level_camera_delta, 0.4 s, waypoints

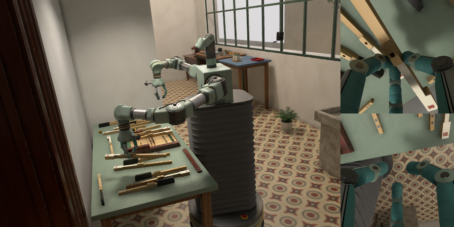R -144 550 2086, 0 100 0, 45 0 89, 32, tips 0 -24 147, 20 12 147, -21 12 146. L -296 655 1361, 0 100 -1, -10 -1 -99, 6, tips 0 16 145, 5 -7 143, -5 -7 142. Base. Camera 771, -4 31 95, 99 12 0

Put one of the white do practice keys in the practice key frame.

R500500500500500500501t500500500i500500500m500500500 L526494555499569498512t500474484i477518478m523517480 B500500500
